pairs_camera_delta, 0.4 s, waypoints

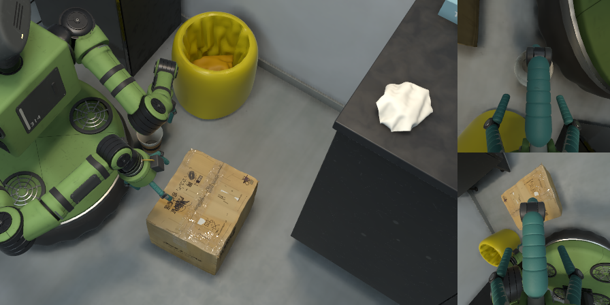R -181 79 1571, 33 35 87, -37 90 -22, 102. L -255 -102 2045, -26 68 69, -93 2 -37, 102. Camera 1954, 5 -45 -89

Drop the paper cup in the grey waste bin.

R: position x=+0 y=+0 z=+0 | L: position x=-24 y=+56 z=+64 rotation rx=+0.4 ry=+0.4 rz=-0.1
